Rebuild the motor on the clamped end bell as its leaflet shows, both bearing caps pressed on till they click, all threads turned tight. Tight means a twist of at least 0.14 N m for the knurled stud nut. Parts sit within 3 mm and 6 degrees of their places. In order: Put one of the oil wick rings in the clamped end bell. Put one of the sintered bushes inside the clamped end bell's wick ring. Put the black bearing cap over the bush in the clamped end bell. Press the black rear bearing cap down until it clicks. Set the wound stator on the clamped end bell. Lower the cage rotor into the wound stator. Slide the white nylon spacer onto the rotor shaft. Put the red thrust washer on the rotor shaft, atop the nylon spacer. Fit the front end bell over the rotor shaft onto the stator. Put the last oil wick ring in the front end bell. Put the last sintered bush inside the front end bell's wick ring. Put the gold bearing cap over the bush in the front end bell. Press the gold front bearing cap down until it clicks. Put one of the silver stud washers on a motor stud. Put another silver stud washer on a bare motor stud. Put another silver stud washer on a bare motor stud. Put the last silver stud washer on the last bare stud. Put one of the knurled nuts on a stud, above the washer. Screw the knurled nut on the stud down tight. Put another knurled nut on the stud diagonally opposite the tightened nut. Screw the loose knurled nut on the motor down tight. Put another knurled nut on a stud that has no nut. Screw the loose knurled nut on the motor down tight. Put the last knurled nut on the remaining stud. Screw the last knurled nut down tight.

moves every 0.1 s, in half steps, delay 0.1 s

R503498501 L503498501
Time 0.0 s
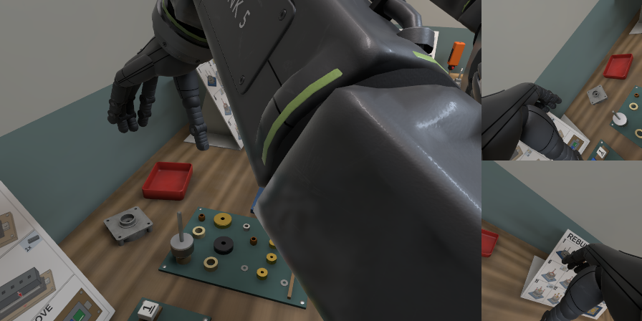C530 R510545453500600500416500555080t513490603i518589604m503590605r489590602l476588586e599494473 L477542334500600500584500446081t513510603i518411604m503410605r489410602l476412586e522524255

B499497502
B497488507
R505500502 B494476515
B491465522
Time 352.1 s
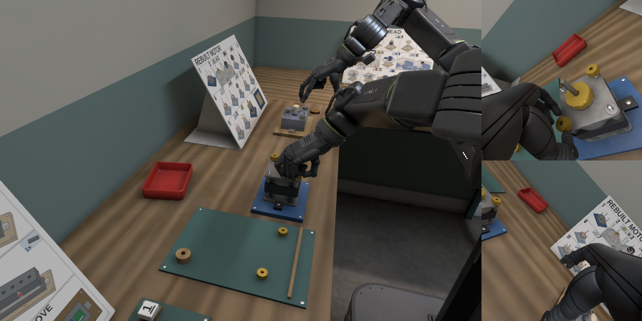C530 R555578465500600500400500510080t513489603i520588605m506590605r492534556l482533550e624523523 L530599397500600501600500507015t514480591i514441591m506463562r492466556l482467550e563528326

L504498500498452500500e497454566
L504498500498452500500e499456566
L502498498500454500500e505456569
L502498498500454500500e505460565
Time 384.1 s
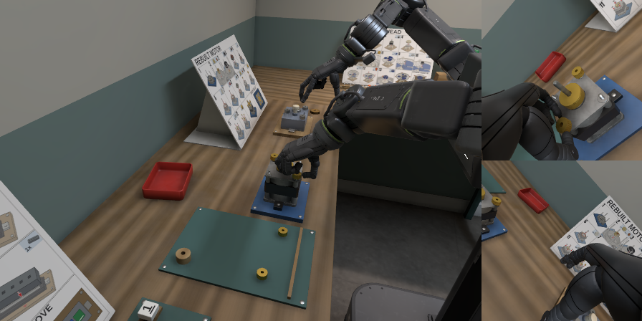C530 R555578465500600500400500510080t513489603i520588605m506590605r492534556l482533550e624523523 L530599397500600500596500473015t514480591i514441591m505463562r491466555l482467550e566530320

L496490481500506500500i500499500e511518471
L488492462500514500500e522538448
L482498446500522500500e532558431
L472508425500526500500e543576418
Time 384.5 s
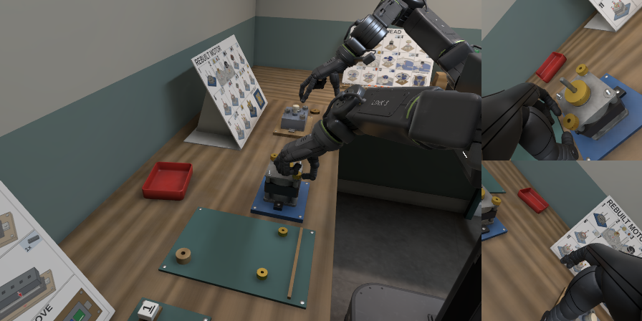C530 R555578465500600500400500510080t513489603i520588605m506590605r492534556l482533550e624523523 L528598394500600500595500468016t514480591i514441591m505463562r491466555l482467550e567532316

L464518406500528500500e555580415
L459526395500528502500e563578420
L455528391500530502500e564568432
L458530389500530502500e560556446
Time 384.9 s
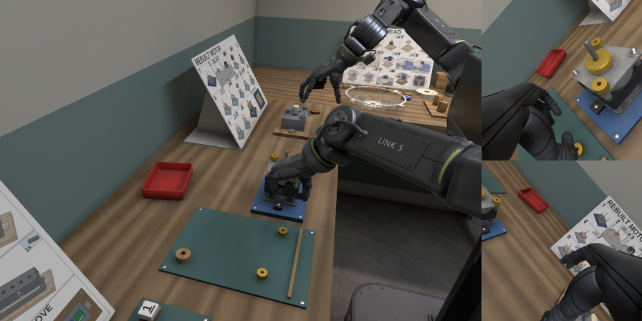C530 R555578465500600500400500510080t513489603i520588605m506590605r492534556l482533550e624523523 L522601379500600500589500454016t514480591i514441591m505463562r491466555l482467550e576544302

L458530389500530502500
L458532389500528502500
L457532393500528500500
L464532408500528502500
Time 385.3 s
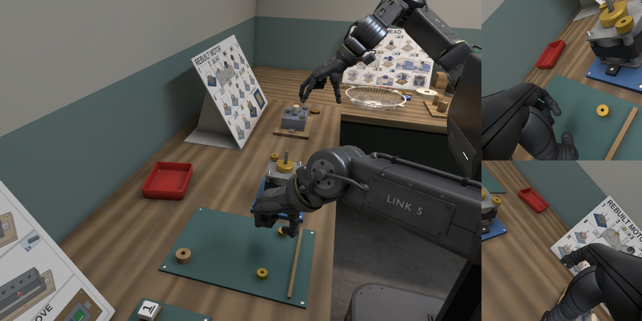C530 R555578465500600500400500510080t513489603i520588605m506590605r492534556l482533550e624523523 L515606360500600500580500439016t514480591i514441591m505463562r491466555l482467550e585553294

L470530426500530502500
L479528449498530502500
L487526468498528502500
L496518483498520502500
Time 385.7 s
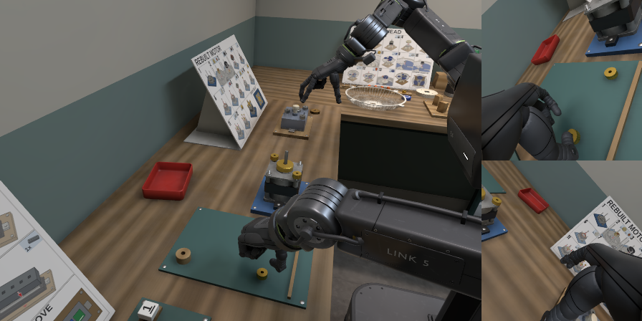C530 R555578465500600500400500510080t513489603i520588605m506590605r492534556l482533550e624523523 L510611348500600500568500427016t514480591i514441591m505463562r491466555l482467550e587556293

hold
L502502498500504500500
L502498500
hold
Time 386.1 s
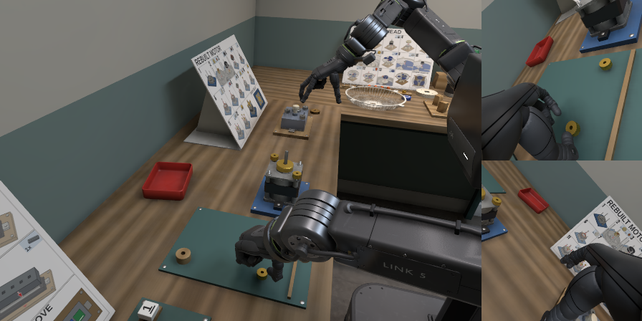C530 R555578465500600500400500510080t513489603i520588605m506590605r492534556l482533550e624523523 L509613347500600500563500422016t514480591i514441591m505463562r491466555l482467550e587556293

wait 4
L504498502
hold
hold
hold
L504506502
L504514502
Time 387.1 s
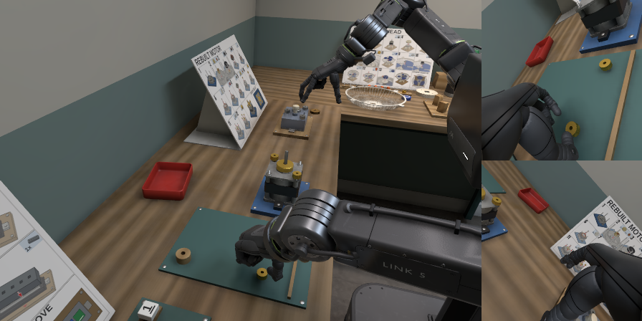C530 R555578465500600500400500510080t513489603i520588605m506590605r492534556l482533550e624523523 L509613347500600500563500423016t514480591i514441591m505463562r491466555l482467550e587556293

L504524502
L502526502
L502524502
L502518502
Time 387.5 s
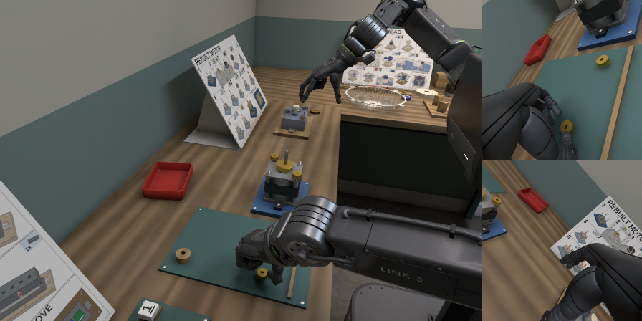C530 R555578465500600500400500510080t513489603i520588605m506590605r492534556l482533550e624523523 L509617347500600500563500422016t514480591i514441591m505463562r491466555l482467550e586557294

L502510500
hold
hold
Lt500497500i500503500
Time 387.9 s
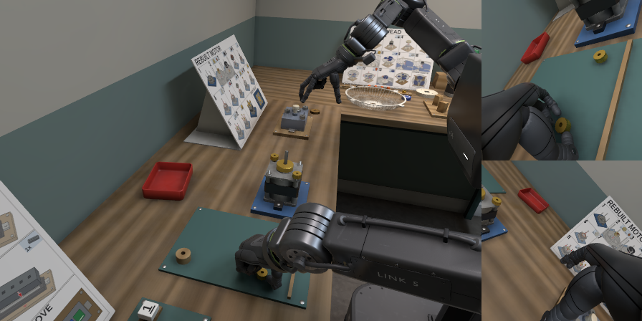C530 R555578465500600500400500510080t513489603i520588605m506590605r492534556l482533550e624523523 L509619347500600500563500423016t514480591i514441591m505463562r491466555l482467550e586557294

Lt500495500i500505500
hold
Li500505500
Li500505500
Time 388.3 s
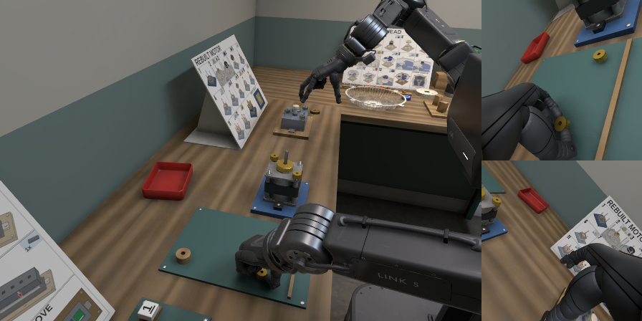C530 R555578465500600500400500510080t513489603i520588605m506590605r492534556l482533550e624523523 L509619347500600500563500423010t514476591i514445592m505463562r491466555l482467550e586557294

Lt500499500i500505500
Lt500501499i500501499
Lt501498498i501503498m500500499r500500499l500500499
Lt501495497i501505497m500500497r500500498l501500498
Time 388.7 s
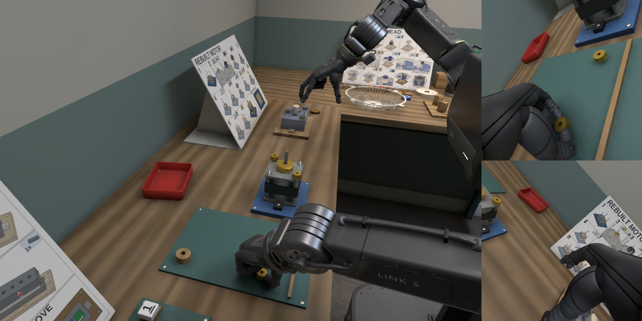C530 R555578465500600500400500510080t513489603i520588605m506590605r492534556l482533550e624523523 L509619347500600500563500423009t514477591i515447592m505463562r491466555l482467550e586557294

hold
Lt500493498i501507498m500500497r500500498l501500498
Lm500500497r500500498l501500498
Li501507497r500500498
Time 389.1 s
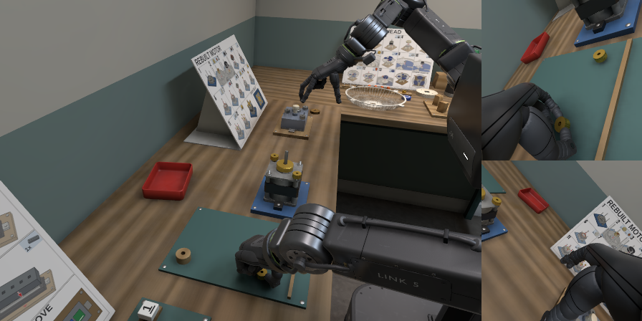C530 R555578465500600500400500510080t513489603i520588605m506590605r492534556l482533550e624523523 L509619347500600500563500423007t515475590i515448592m505463559r491466553l483467548e586557294

Lt501495499i501505498m500500497r500500498l500500498
Lt501497499i501503498r500500498l500500498
Lm500500498
Lr500499499l500499499
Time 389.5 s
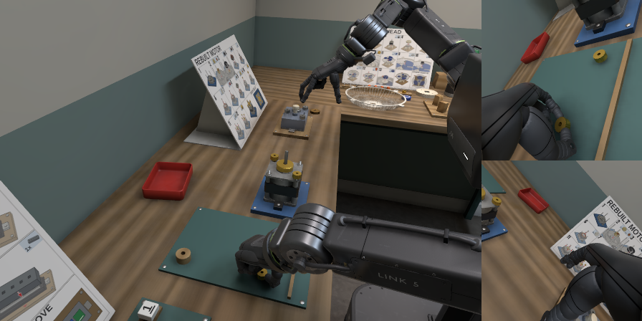C530 R555578465500600500400500510080t513489603i520588605m506590605r492534556l482533550e624523523 L509619347500600500563500423007t515476591i515448592m505463556r492466550l482467545e586557294

L504494504
L503484508
L504474519t500496498i500504498r500499499l500499500
L505468531
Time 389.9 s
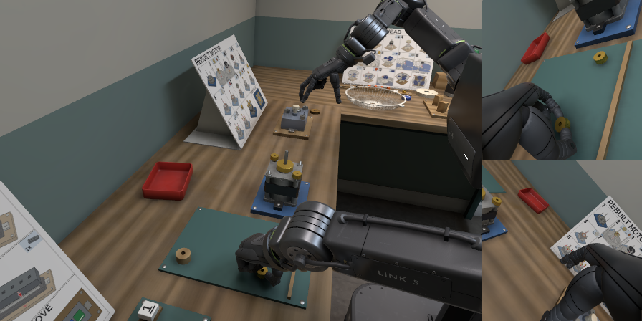C530 R555578465500600500400500510080t513489603i520588605m506590605r492534556l482533550e624523523 L509618348500600500563500423007t515475590i515448592m505463555r492465549l482466545e586557294

L508460553i500505498l500499499
L510452579m500499499
L513446600r500499499
L514446612t500495499
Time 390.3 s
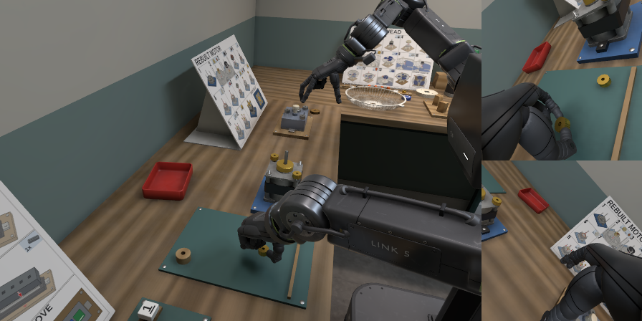C530 R555578465500600500400500510080t513489603i520588605m506590605r492534556l482533550e624523523 L510612357500600500563500423007t515475590i515448592m505463554r492465549l482465544e584555295

L516444616t500494498i501506497m500500499
L516446616i501507497r500500499l500500499e446458549
L518446617t501493497i502508496
L515446618t501492497m500500499
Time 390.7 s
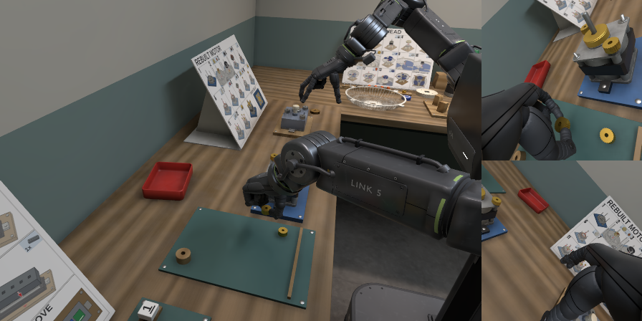C530 R555578465500600500400500510080t513489603i520588605m506590605r492534556l482533550e624523523 L512603376500600500563500423007t514475590i515448592m505462553r492464548l482465543e576550301

L516452612
L513458600t501493498i501507497
L513470582t501496499i500505498
L509480563i500504498m500500501l501500501
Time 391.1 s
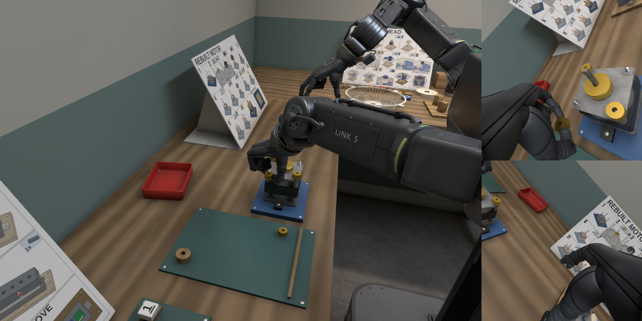C530 R555578465500600500400500510080t513489603i520588605m506590605r492534556l482533550e624523523 L514595395500600500563500423007t515475591i516448592m505462553r492464547l482465543e566542313

L507492545m500500502r500500501
L505502529t500497498
L504506517r500500501e490492517
hold
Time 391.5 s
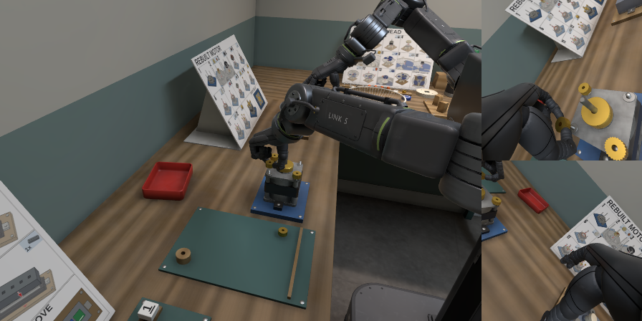C530 R555578465500600500400500510080t513489603i520588605m506590605r492534556l482533550e624523523 L515595401500600500563500423007t515475590i515448592m505462554r492464548l482465544e563541317

Lt500496499
hold
Li500505498
hold
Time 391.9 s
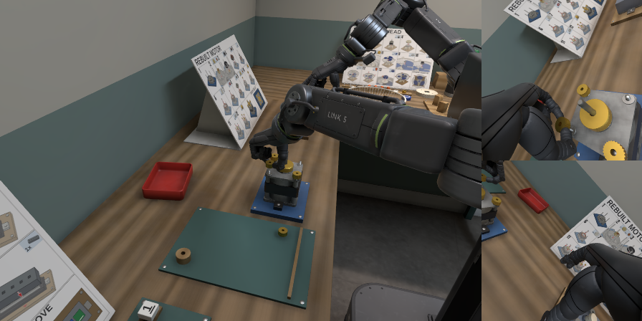C530 R555578465500600500400500510080t513489603i520588605m506590605r492534556l482533550e624523523 L515595402500600500563500423007t515475591i515448592m505462555r492464548l482465544e563540317

Lt500495498
Lm500500499r500500499
hold
L502500498i501505497l500500499
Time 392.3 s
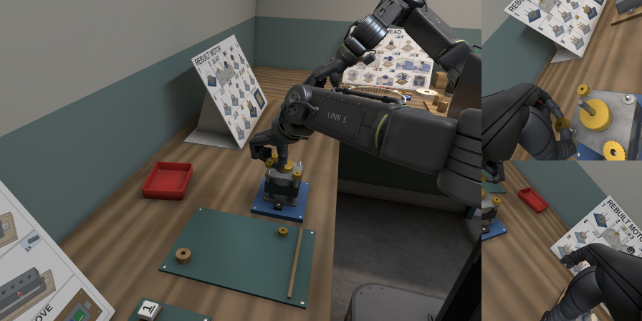C530 R555578465500600500400500510080t513489603i520588605m506590605r492534556l482533550e624523523 L515595402500600500563500423007t515475591i515448592m505462554r492464548l482465544e563540317

Lm500500499
hold
hold
L502502500498500502500
L502506500496500504500
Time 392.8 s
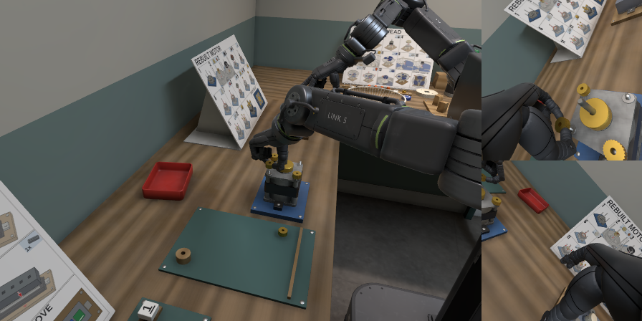C530 R555578465500600500400500510080t513489603i520588605m506590605r492534556l482533550e624523523 L515595402500600500563500423007t515475591i515448592m505462553r492464548l482465543e563540317

L502508500
L502506498
L502506498
L502506498
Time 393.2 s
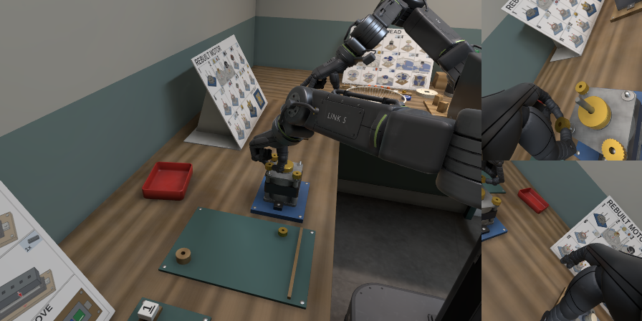C530 R555578465500600500400500510080t513489603i520588605m506590605r492534556l482533550e624523523 L515596402499600498563500423007t515475591i515448592m505462553r492464548l482465543e563540318

L502506500
L502506500
L502506500i501506497r499499499
L502504500i501505498
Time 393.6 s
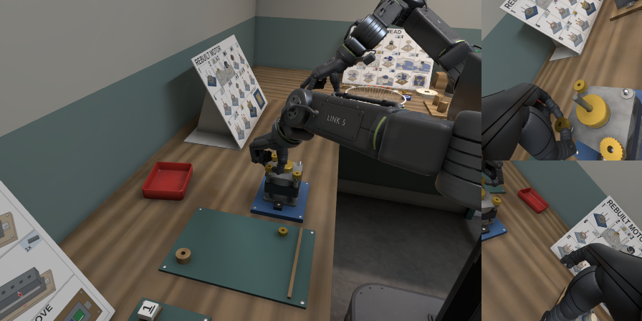C530 R555578465500600500400500510080t513489603i520588605m506590605r492534556l482533550e624523523 L515598401498600498563500423007t515475590i515448591m505462553r492464548l482465543e563540318

hold
Lr500500501
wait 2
Lt500498499i500503499r500500499
Lt500499500i500501500r500500499
Lt500501500i500499500
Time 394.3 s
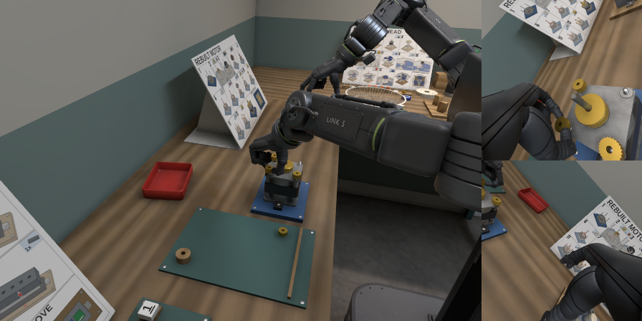C530 R555578465500600500400500510080t513489603i520588605m506590605r492534556l482533550e624523523 L515598402498600498563500423008t515475590i515448592m505462553r491464547l482465543e563541318

Lt500502500i500498500
Lt500503500i500497500
Lt500503500i500497500
Lt499503500i499496500
Lt499501500m500501504r500501504l500502502
Lm500500505r500501503l500501504
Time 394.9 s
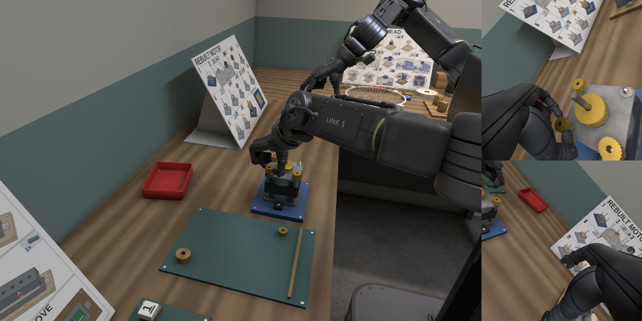C530 R555578465500600500400500510080t513489603i520588605m506590605r492534556l482533550e624523523 L515598402498600498563500423014t514480591i514443592m505462553r491464547l482465543e563541318

Li500499500m500500505r500502506
L498500496500504500500m500500505r500500503l500500502
L489500491500510498500m500500504r500499503l500500503
L480500482502516498500t501495500i501505500m500501504r500500503l501501504
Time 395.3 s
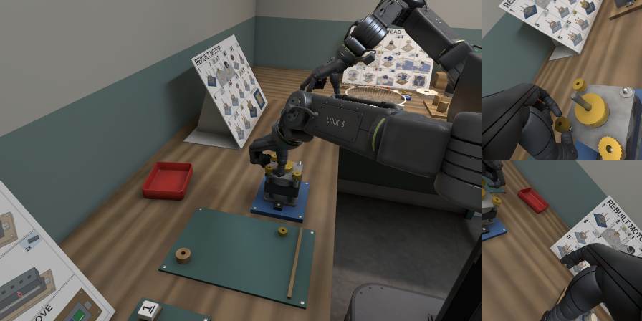C530 R555578465500600500400500510080t513489603i520588605m506590605r492534556l482533550e624523523 L515598401499600498562499422014t514479591i514442592m505463559r492465553l482466547e563541318

L475502471502518498500r500501503
L486504462502520500500i501505500m500500501
L505504454502520500500i500505500
L522504466502516500500t500499500i500505500
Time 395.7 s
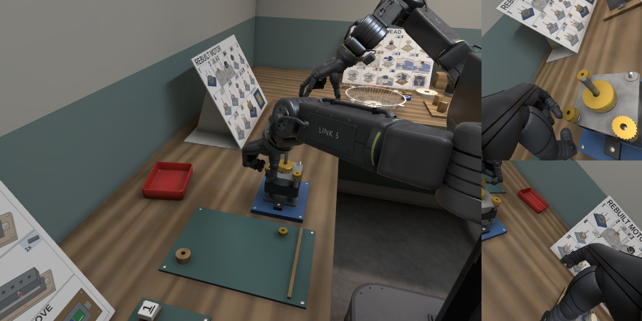C530 R555578465500600500400500510080t513489603i520588605m506590605r492534556l482533550e624523523 L511599398500600499555500417008t515475591i515447592m505464562r492466556l482467550e563543316

L531502491t500499500i500505500
L524500519t500497500i501505500
L508500535t500497500i501505500
L493500544500502498500t500496500i501505500e474486539
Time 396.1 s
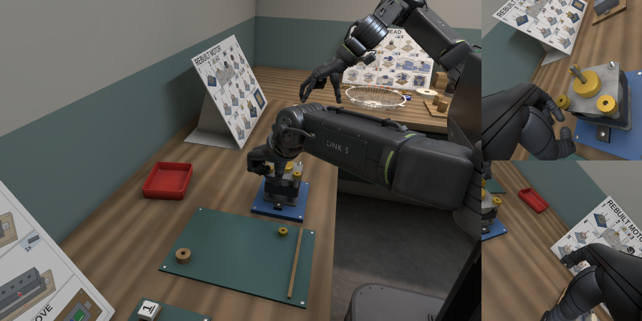C530 R555578465500600500400500510080t513489603i520588605m506590605r492534556l482533550e624523523 L515600394499600500549501413003t515474591i515452592m505463562r492466556l482467550e566545312

L488498551t500496500i501504500e469488547
L490496557t500496500i500499500e468488551
L493496564t500496500i500497501
L492498539t500500499i500502499
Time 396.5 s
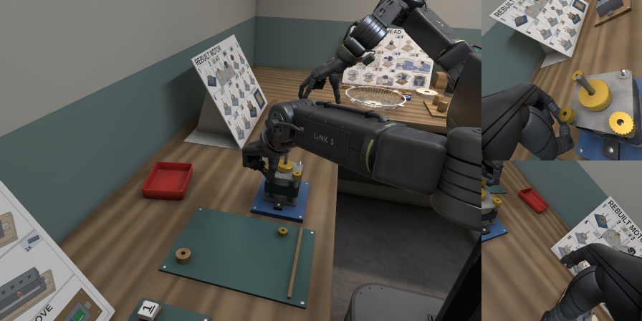C530 R554578465500600500400500510080t513489603i520588605m506590605r492534556l482533550e624523523 L512600402501600500549500413000t512471592i516456592m505463562r492466556l482467550e561543320

L485498492t505491495i501509495m500500499r500500499l500500499
L494498447t507485490i503515490m500500497r500500497l500500498
L515498419t506480487i503516487
L534498429t505482489m500500497l501500498
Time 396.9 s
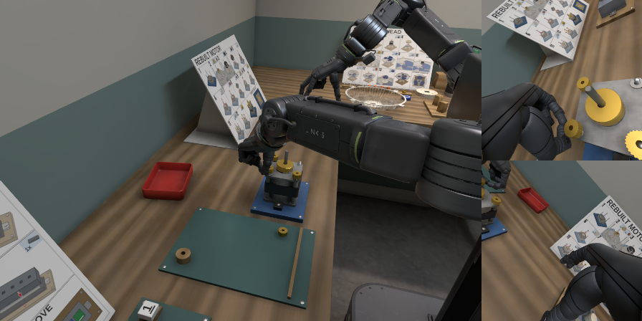C530 R555578466500600500400500510080t513489603i520588605m506590605r492534556l482533550e624523523 L510600402500600500548500412000t513467589i517460590m505463561r492466555l482467550e561544320

L542500468i503514488m500500497r500500498l501499498
L529500507r500500498e502490500
L510500533498500500500t504487493i502510492m500500497r500500498l500500498e486486523
L495500546t504492496i502506495r500500498l500500498
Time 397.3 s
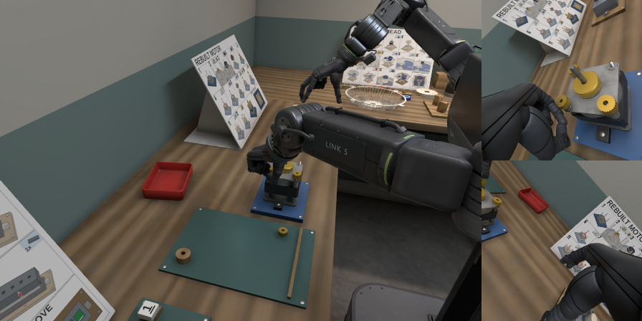C530 R555578465500600500400500510080t513489603i520588605m506590605r492534556l482533550e624523523 L515599395500600501549501413000t512466590i516460591m505463557r492466552l483467547e565545313

L490500555t503497498i501501498m500500498r500500498
L490498559t503500499i501499499m500500498r500500498l500500498
L493496564r500499498l500499499
L494496540m500500501r500499499
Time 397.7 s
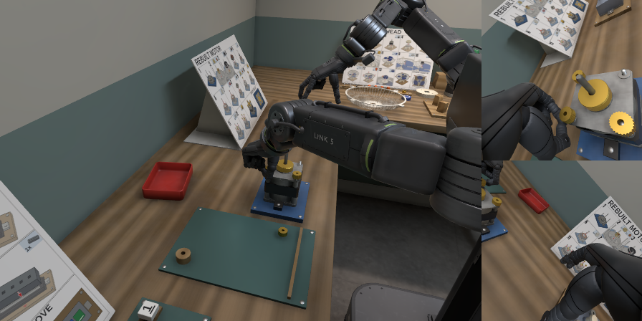C530 R554578465501600500400501510080t513489603i520588605m506590605r492534556l482533550e624523523 L512600400500600500549500413000t513467590i517459591m505463555r492466550l482467545e562544318

L487496491t504492496i501506496r500499501l500499501
L494498447t506484491i502512491r500499501
L515498419t506482489i503514489m500500499r500499500l500500499e539510440
L534500431m500499498r500499498l500499498
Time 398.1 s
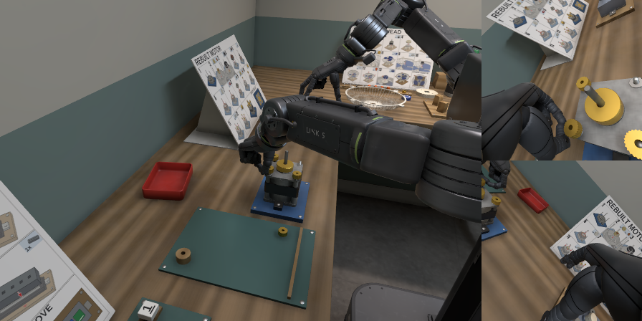C530 R555578466500600500400500510080t513489603i520588605m506590605r492534556l482533550e624523523 L510600402500600500548500412000t512467589i516459590m505463556r492465550l482466545e561545319

L541500470i504515488
L529500509t506483489m500499498
L509498533t505485490i503513489m500500498r499499498l500500499
L495500546t504490494i502509493m500500498l500499498
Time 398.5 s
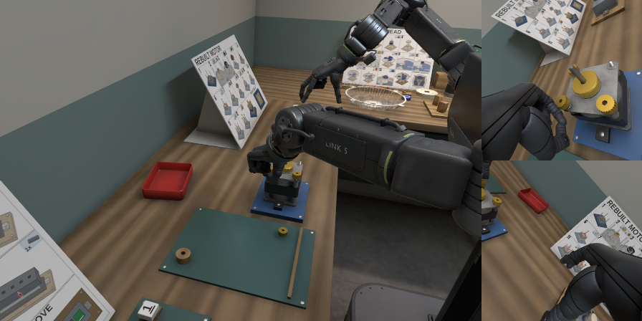C530 R555578465500600500400500510080t513489603i520588605m506590605r492534556l482533550e624523523 L515600395499600500549500413000t512466589i516460591m506462553r492464548l482465543e565545313

L490498555t504495497i501504496m500500498
L492496559t503500500i501499500m500499498r500499498
L493496564m500500501r500500501l500501501
L494496540t502500500m500501503r500501502l501502503
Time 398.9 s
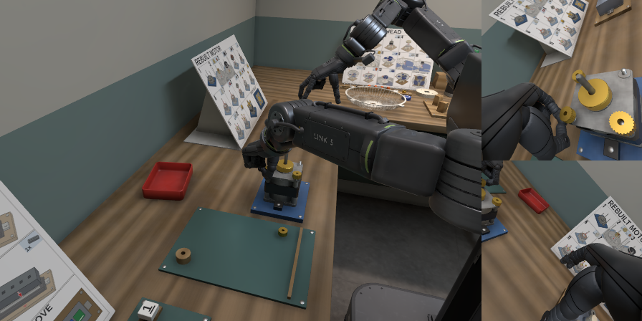C530 R554578465500600500400500510080t513489603i520588605m506590605r492534556l482533550e624523523 L511600402500600500549500413000t512466589i517459590m506462551r491463546l481464541e561544320

L485496490t504493496i501506496m500501505r500502504e498502504
L494498447t507485490i502512490m500501503r500501502e520506468
L515498419t506482488i503514488m500500501
L528500425t506483489m500500499r500499499l500499499
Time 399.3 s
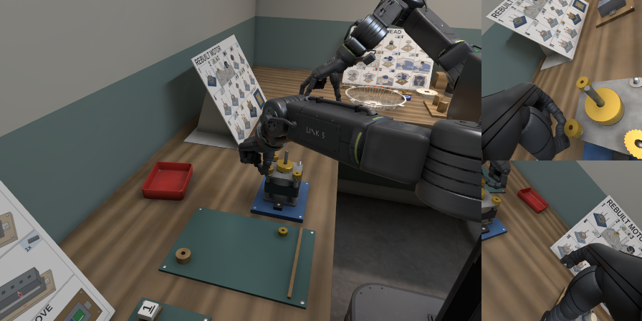C530 R555578466500600500400500510080t513489603i520588605m506590605r492534556l482533550e624523523 L510600402500600500548500412000t511466589i516459590m506463555r491465549l482466544e561544320

L525500450m500499498r500499498
hold
Lt505486491i503513490m500500498r500499498l500499499
Lt505490494i503509493m500500498r500499498l500499498
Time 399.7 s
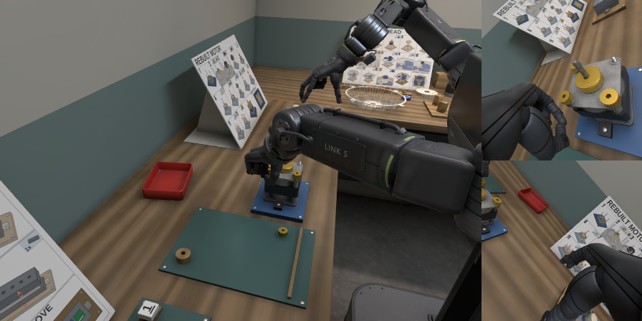C530 R555578465500600500400500510080t513489603i520588605m506590605r492534556l482533550e624523523 L513600392499600500549500413000t511466589i516459590m506462554r491464548l482465543e566546311

Lt504495498i501504497
L504498502t503501500i500499500m500499498r500499498
L513498513i501499500m500500501r500501501l500501501
L519498526m500501503r500501503l501501503
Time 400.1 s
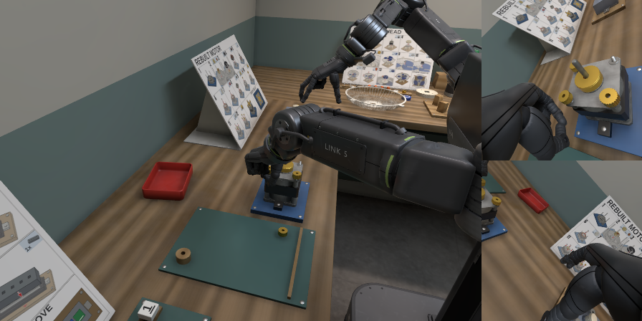C530 R555578465500600500400500510080t513489603i520588605m506590605r492534556l482533550e624523523 L514600392500600500549500413000t511466589i516459590m506462551r492463546l481464541e566546311

L512498536m500501504r500502504l501502503
L501500542m500501504l501501503
L494500552r500501502
L492500557
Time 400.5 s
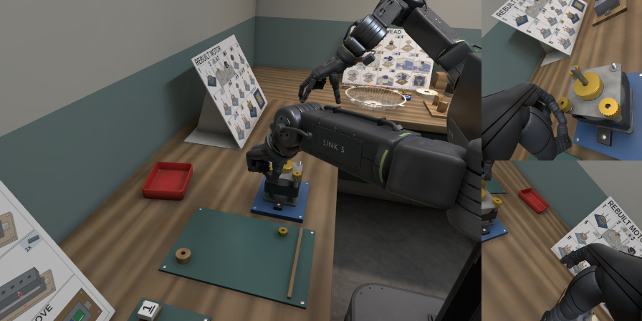C530 R554578464500600500400500510080t513489603i520588605m506590605r492534556l482533550e624523523 L514600396500600500549500413000t513468590i517459590m506463555r492465549l482466544e565545313

L493498562i500502499m500500501l500500501
L496498556i500499500e473488547
L490496515t503495498i500506497r500500501
L486498466t507487493i502508494
